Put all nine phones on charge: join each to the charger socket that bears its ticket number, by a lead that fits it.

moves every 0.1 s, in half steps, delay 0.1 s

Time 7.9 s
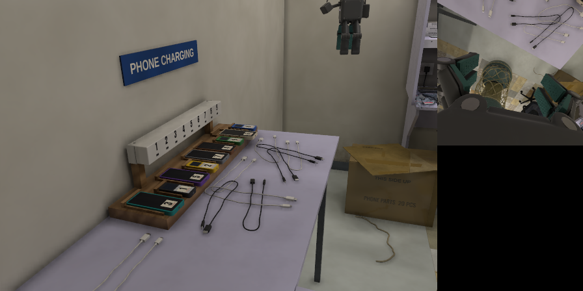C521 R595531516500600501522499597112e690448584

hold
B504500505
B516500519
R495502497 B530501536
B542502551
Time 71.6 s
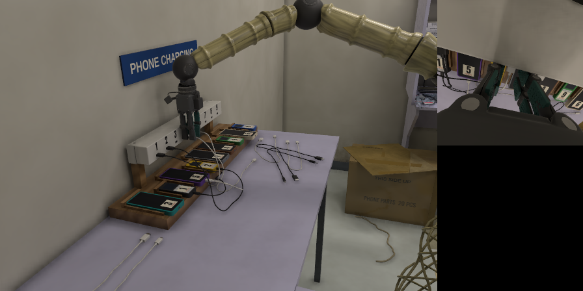C521 R471598542500600500539500592027e579503579

R515458494500502500521e518478511
R546452480500516500500e532460522
R579464470500532500500
R598488477500550500500
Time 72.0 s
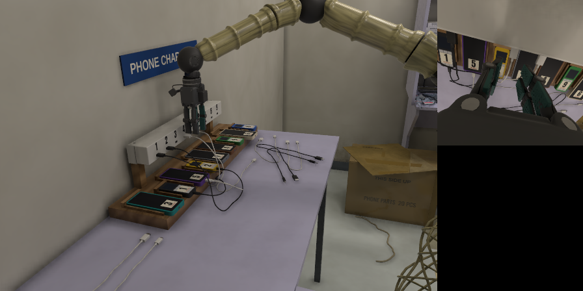C521 R480590539500600500550500587048e586495583

R600510491499566498500e553446530
R591528511499572498500e548458529
R579538527499574498500e541466525
R569542536499574498500e535472521
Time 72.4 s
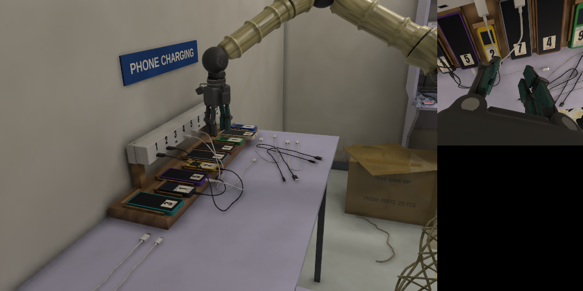C521 R499595540499600500586500551048e596484589

R565542537499572498500e532474516
R564542539499572498500e530474510
R564544541499572498500e529472506
R567552543499572498500e523474501
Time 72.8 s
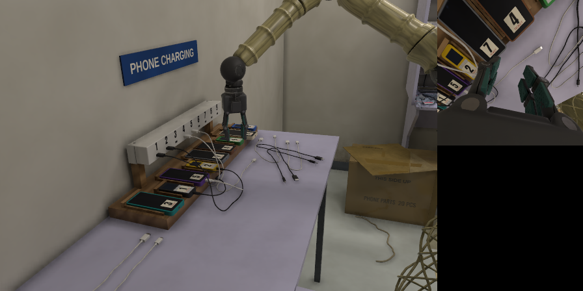C521 R514604549500600500600500499048e603478591

R566560541502570499500e515478495
R553568532502558499500
R535568521500544500500
R518558511499526498500
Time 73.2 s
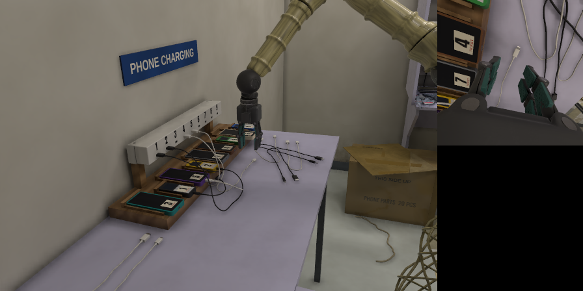C521 R525619556499600500590500456048e603476589

R507538504
R502518499
hold
hold
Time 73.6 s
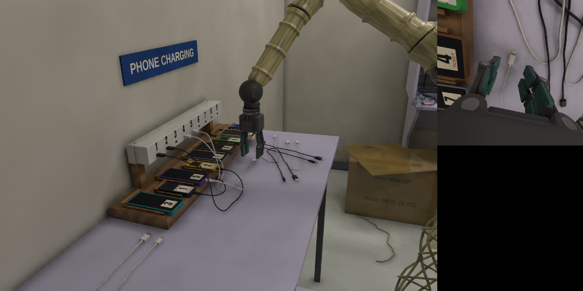C521 R526624557500600499588500453048e601478588

hold
R500512500500500500472e494508502
R500524500e487516500
R498532499e482518497
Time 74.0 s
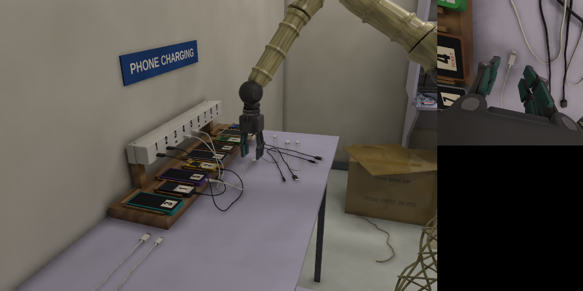C521 R526627557500600499588500453034e600479588

R498532499e481518493
R498524499502498501500e486514494
R500516500e491510497
R500506500500500500500e496504499
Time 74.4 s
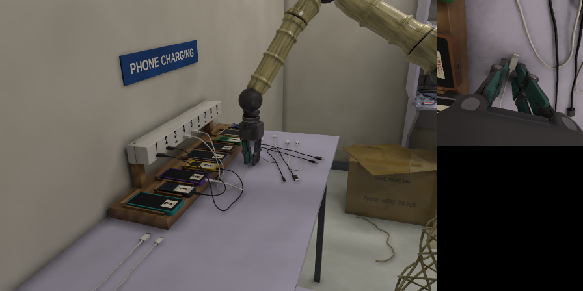C521 R525632556500600500589500454020e596483587

hold
hold
R502502499500500500480
hold
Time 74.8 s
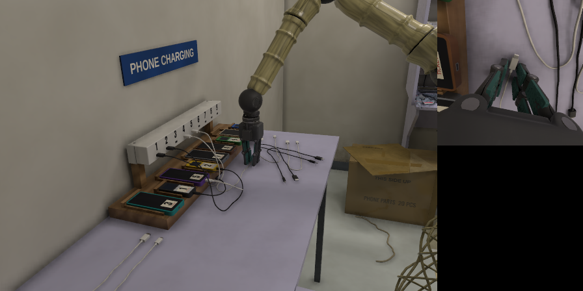C521 R525632556500600500588500453020e596482586

hold
hold
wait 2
R500480500
R500460500500496500500
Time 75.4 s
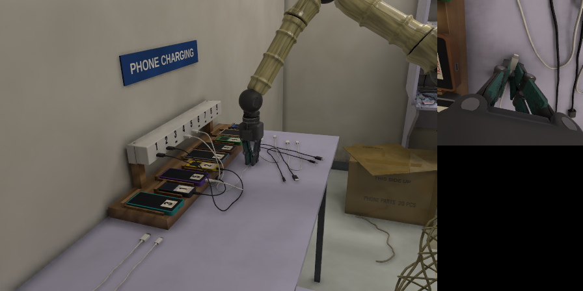C521 R525632556500600500588500453011e597482587

R501448498500472500500e531486528
R505452496500446500500e535500546
R504460501500430500500e534508550
R504468501500426500500e529514550
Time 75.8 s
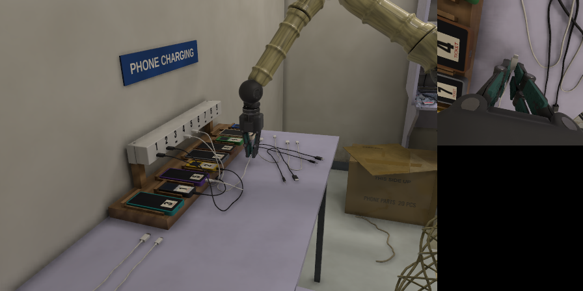C521 R526622556500600500598500479011e604480594

R508472500500426500500e527518548
R510474499500426500500e526518544
R513478500500424500500e525520543
R515482502499424498500e525522541
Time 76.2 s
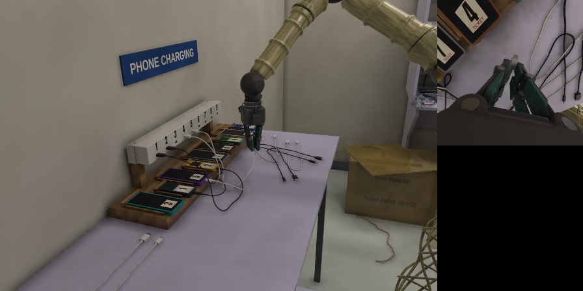C521 R527616557499600500594500535011e610484604

R510494505500424500500e517528537
R498506509500426500500e508536533
R483518513500428500500e495542525
R473526514500434500500e486542517
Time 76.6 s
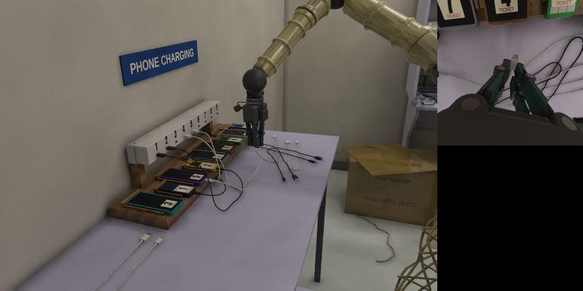C521 R528615558500600500560500580012e612491611

R470528513500460500500e481534506
R472524510
R483512505501498502500
hold
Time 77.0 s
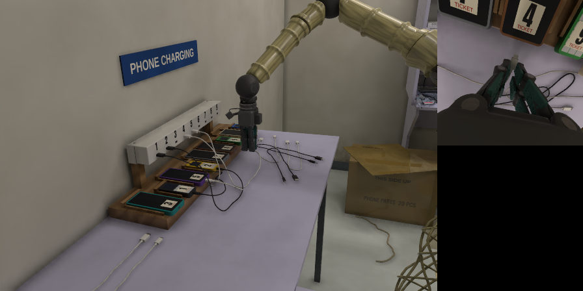C521 R522621561501600500539500592012e609497612

hold
hold
hold
R490504503
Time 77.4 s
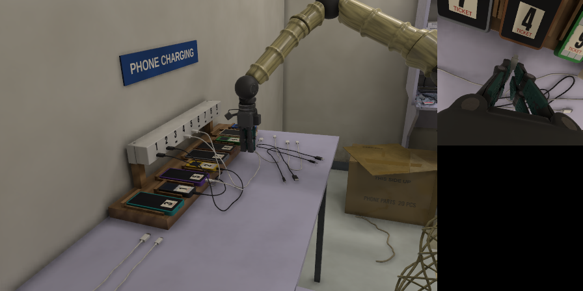C521 R522621561500600500539500592012e609497612

R483508507
R483508507
R489504505
R490500503
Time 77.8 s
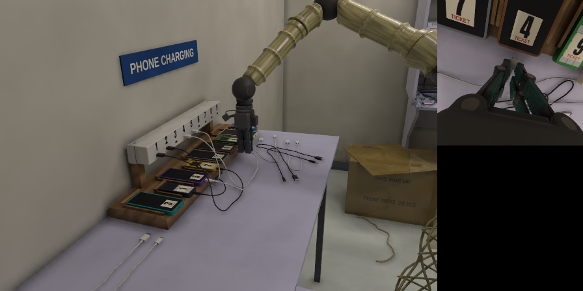C521 R519623563500600500539500592012e607498611

R490498503
R490500503
R488500503
R487500506
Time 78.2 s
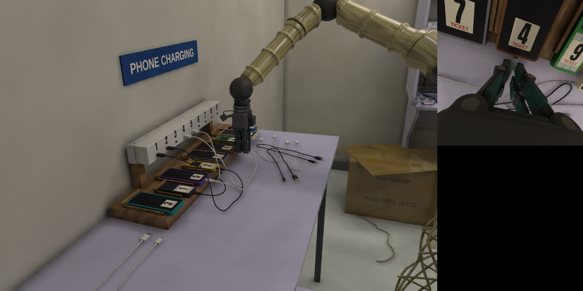C521 R517623563500600500539500592012e606499610

R485500506
hold
hold
R494500502
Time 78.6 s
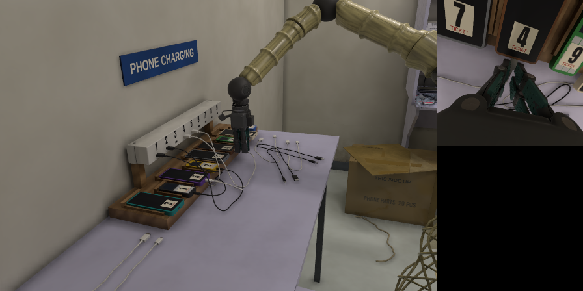C521 R517622564501600500539500592011e605499610

R498500501501500502512
R500500500
hold
hold
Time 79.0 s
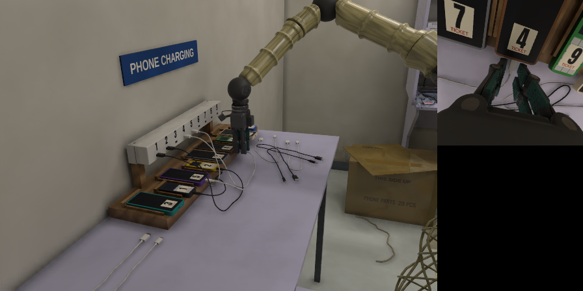C521 R516623564500600500539500592024e605499610

R501494498e504502505
R501472498e511494507
R504446501500504500524e524478510
R519420513500524500500e544462516
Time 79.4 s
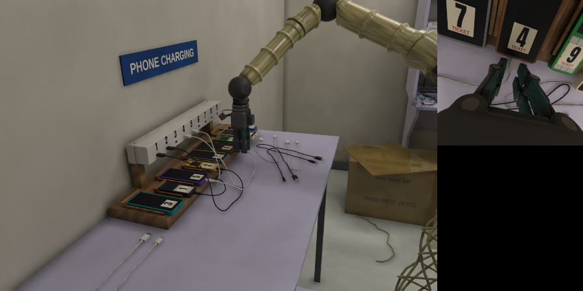C521 R517619564500600500539500592024e608497611

R533414532500548500500e561456522
R547444553500566500500e567464528
R554484568502576499500e564476531
R555508571501580498500e556482527
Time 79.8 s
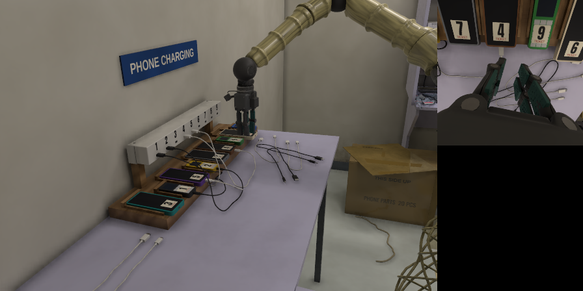C521 R524605572499600500571501571047e622489617

R552512568499580498500e550482521
R552512564499580498500e546480515
R553512566501580498500e545478512
R556514569501580498500e545478510
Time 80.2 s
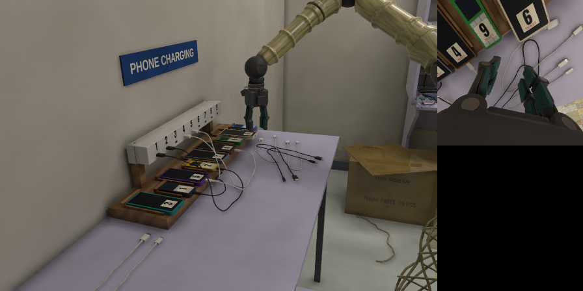C521 R536608587499600499598501518048e633485621

R555522573502576499500e542480508
R550546571502564499500e523494508
R537568562501548498500e503512510
R513566544501526498500e483524507
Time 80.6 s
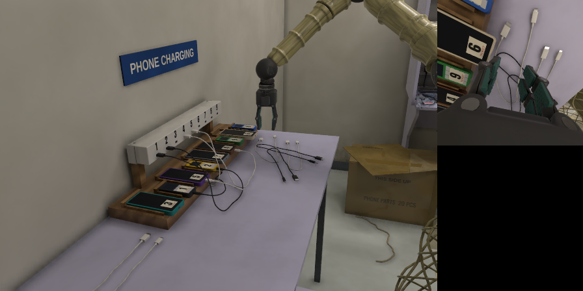C521 R547615602500600500594500466048e639484624

R493550525e476526505
R481526512
R476506509
R473498508
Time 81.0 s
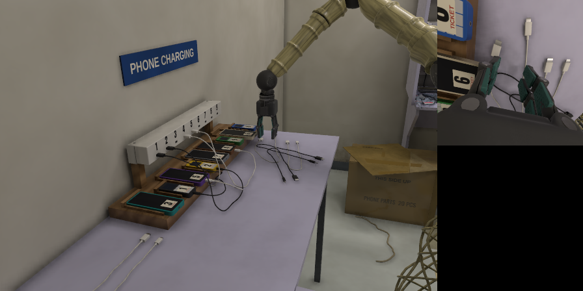C521 R545625608501600500591499460048e635489625

R472496510
R476500509
R479502508e490512503
R488500503
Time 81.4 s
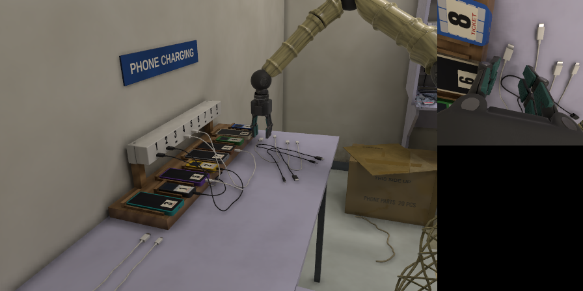C521 R540625610500600500592500460048e632491624

hold
hold
R500500500500502500476
R501502502
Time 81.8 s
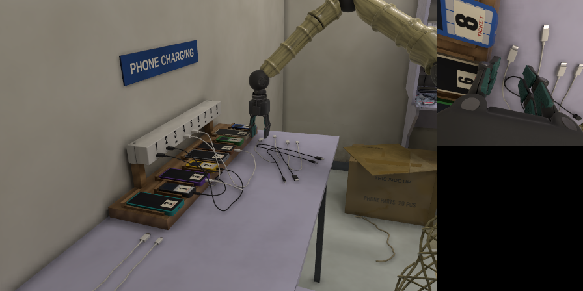C521 R539624611500600500591500459046e631492625

R502518508500500500500
R504532513500498500500
R503536510e492522507
R501528504e491518505
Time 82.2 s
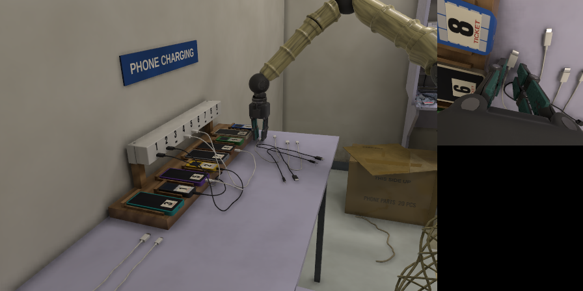C521 R539630613501600500592499460024e630495626

R500514500e494508502
Re498502501
hold
R499502498500500500477
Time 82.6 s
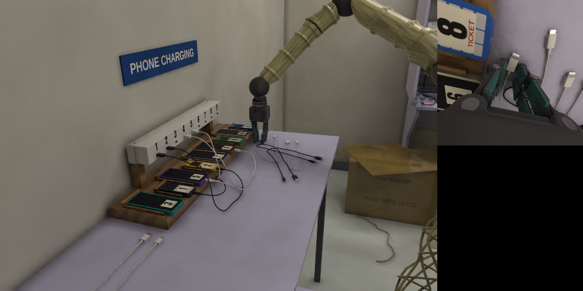C521 R539632613500600500592500460023e629496626

hold
hold
hold
hold
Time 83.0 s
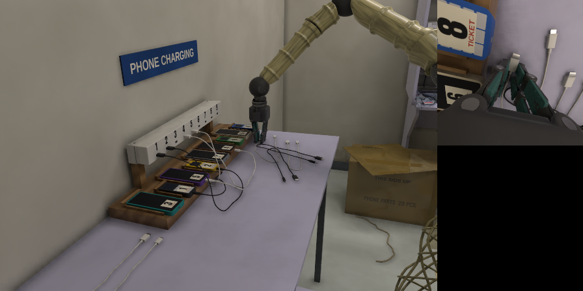C521 R539632613500600500592500460015e629496626

hold
R502480499
R499454498500496500500
R494420487500484500500e532472501
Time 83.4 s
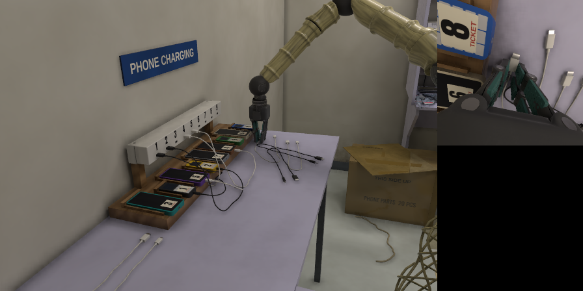C521 R539628613500600500592500461015e631493625

R488402474500468500500e534474502
R473404452500452500500e515478495
R456418430500440500500e487486485
R445442412500430500500e463494475
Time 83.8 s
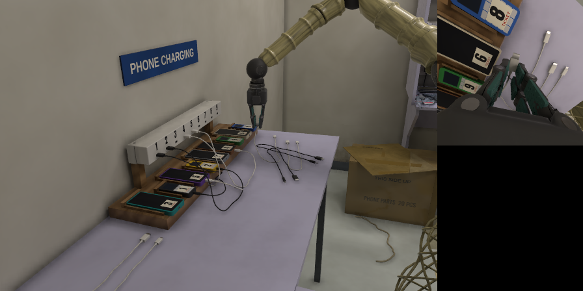C521 R533608604500600500600500493015e634488624

R440458405500426500500e450502471
R442466403500426500500e445504468
R442468404498426501500e442506467
R440468403498424501500e441506463
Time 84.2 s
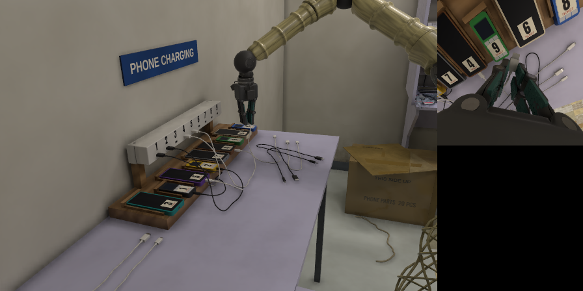C521 R520600584501600501588499547015e622488617

R436470404498426501500e437506458
R422474415499430502500e431512452
R409482433499438502500e426520447
R405496470498454501500e430532454
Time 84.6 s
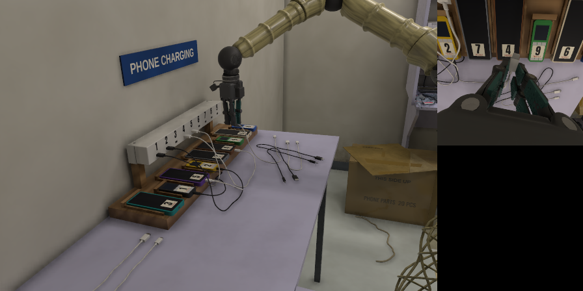C521 R504595565501600500552499585015e607491606

R411506502499468502500e442536465
R436510517499484502500e460530478
R461508516501496502500e477518486
R482502510
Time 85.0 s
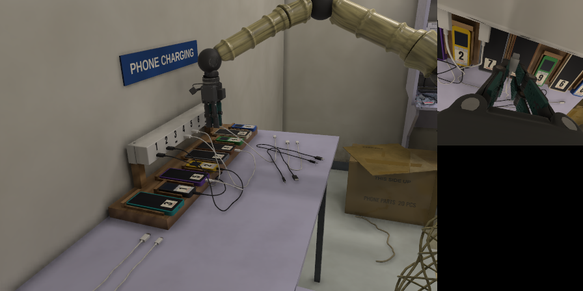C521 R489596567501600499539500592015e597497600

hold
hold
hold
hold
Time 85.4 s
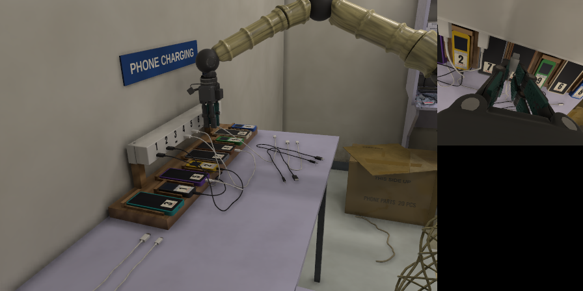C521 R488596567500600500539500592015e596497600

hold
R492502502
R485508506
R485508506
R488502503501500502500
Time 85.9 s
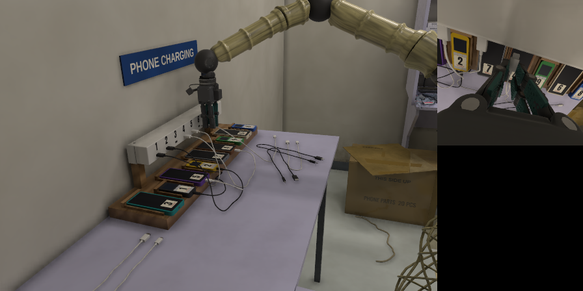C521 R486598568501600500539500592015e595499599

R490498503
R490498503
R488500503
R487500504
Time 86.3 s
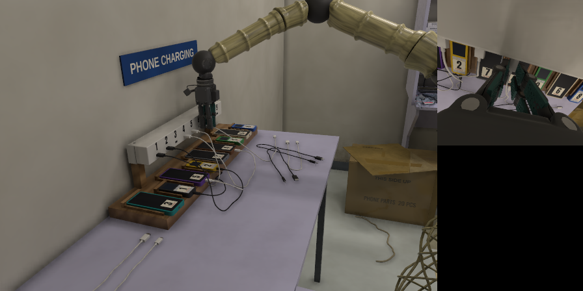C521 R484598569500600500539500592015e594500598

R483500507
R481500508
R485500506
hold
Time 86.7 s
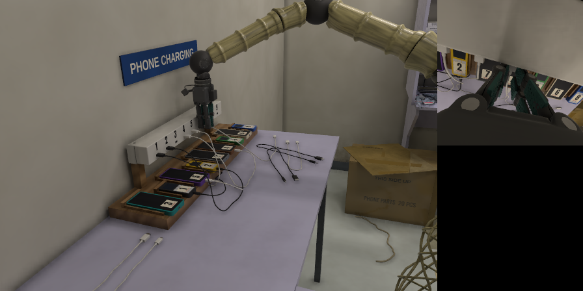C521 R483598570501600500539500592015e592501597

hold
R494500502
R498500501501500504512
R500500500
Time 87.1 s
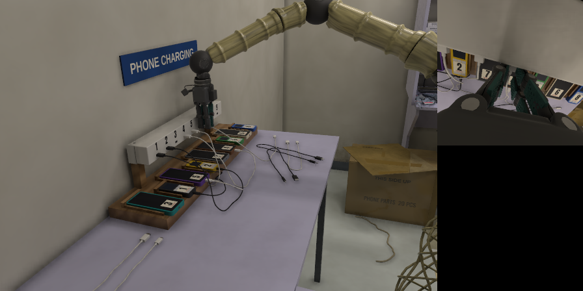C521 R483598570500600500539500592015e593500597

hold
hold
hold
hold
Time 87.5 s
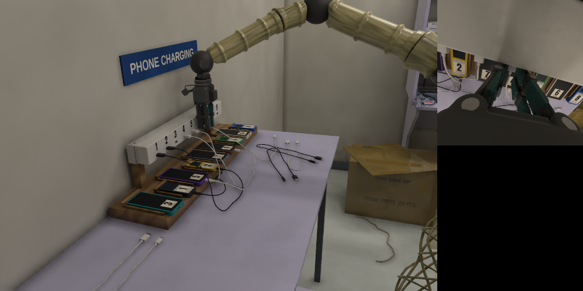C521 R483598570500600500539500592027e593500598

R501494498
R508472493e508492506
R520452490500502500521
R556452477500510500500
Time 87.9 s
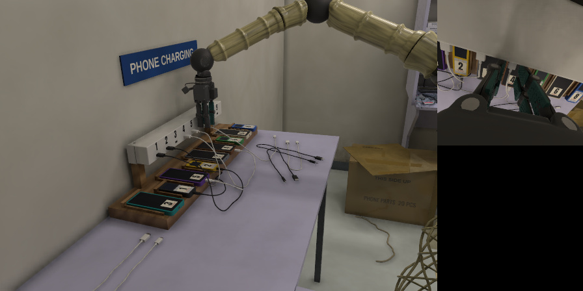C521 R484593569500600500540500592039e595498599

R591468471500518500500e560452534
R610490492499528498500e574462551
R612512527499538498500e580476560
R603528559499544498500e582490565
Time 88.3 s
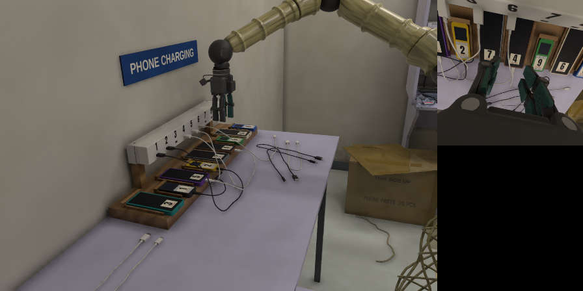C521 R506590568499600500557500582048e611489608

R592536579499548498500e580502566
R585536588499552498500e577508563
R583538590499554498500e578512558
R583538590499554498500e579512554
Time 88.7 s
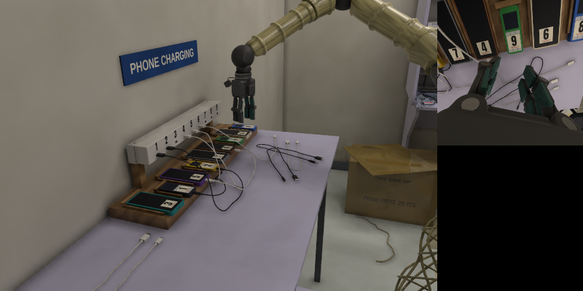C521 R525598586499600500583501555048e629490622

R585538589501554498500e580514551
R583536590501552498500e581514547
R583538590501550498500e579514541
R583542588501546498500
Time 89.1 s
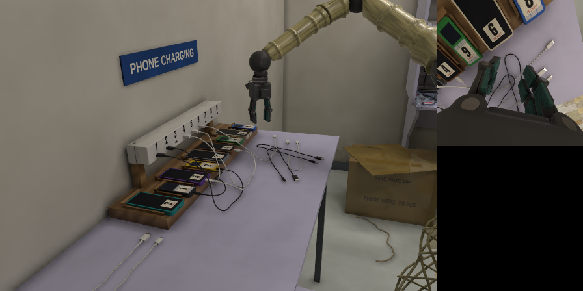C521 R543606605499600499598501519048e647494633

R578548585501542498500e546472501
R562558567501534498500e498440465
R541562546502524499500e459436447
R521554521502514499500e448458453
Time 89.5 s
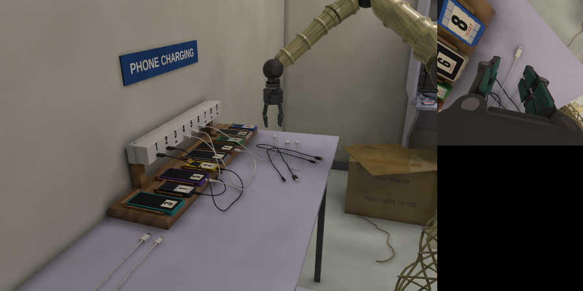C521 R556619620500600499600500494048e649485628

R511534507e455478468
R504516499
hold
hold
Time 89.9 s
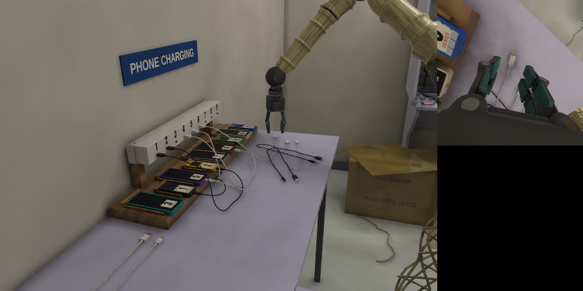C521 R558624621500600500600500492048e643482624

hold
hold
hold
R501508496502498499472
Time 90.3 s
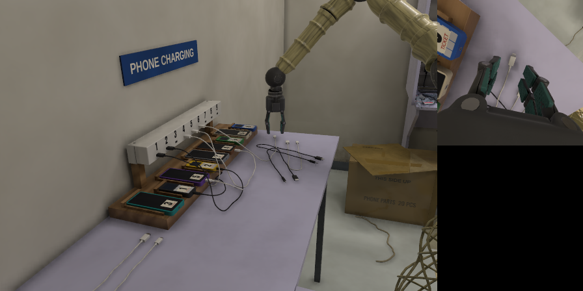C521 R557624622500600499600500492048e643482624

R500520494
R499530496
R498532499500498500500e485522506
R500526500e492518507
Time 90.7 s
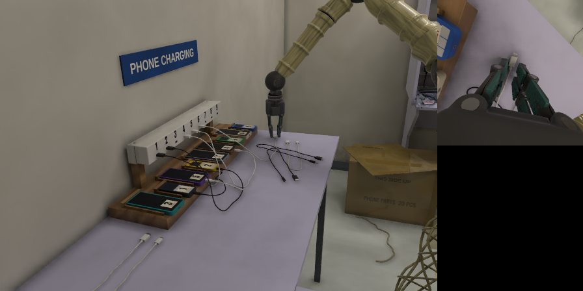C521 R557630621500600500600500493020e639485624

R502516499e495510504
R501504498
R501502496500500500480
hold
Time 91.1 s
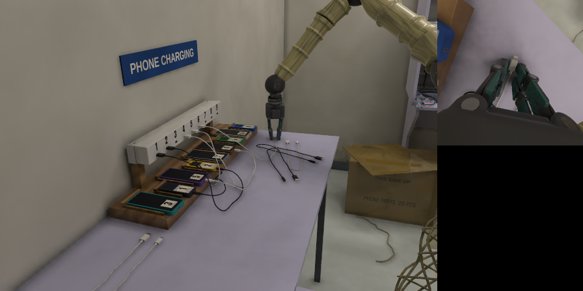C521 R557632621500600500600500493020e638486625

hold
hold
hold
hold
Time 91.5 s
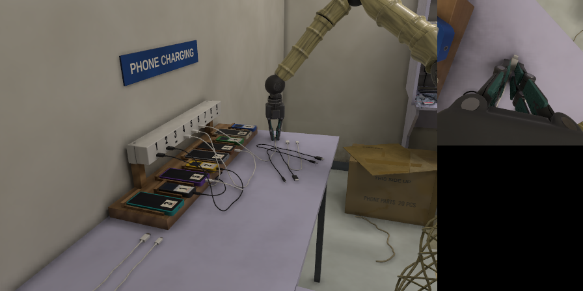C521 R557632621500600500600500494012e638486625

R500482500
R499460498500496500500
R498438488500476500500e536478502
R495428476500454500500e532472495
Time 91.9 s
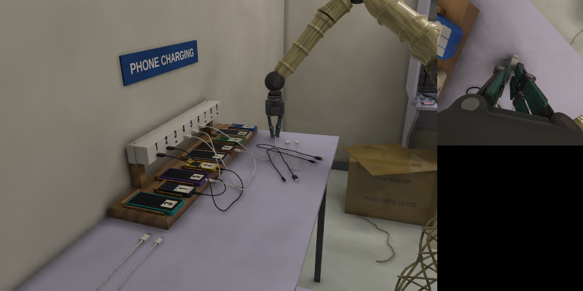C521 R557625620500600500600500501011e643483624

R490438465500438500500e515470487
R487456456500430500500e507488496
R485476450500428500500e507510510
R483486451500428500500e503524516
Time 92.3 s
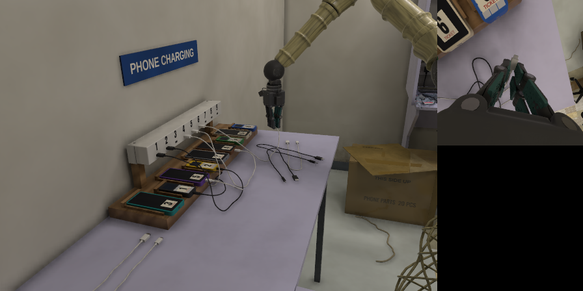C521 R554615611500600501587500549012e645480624

R474496449500428500500e490530515
R466502450500430500500e479534515
R454518466498438501500e465544515
R448530486498448501500e457550511
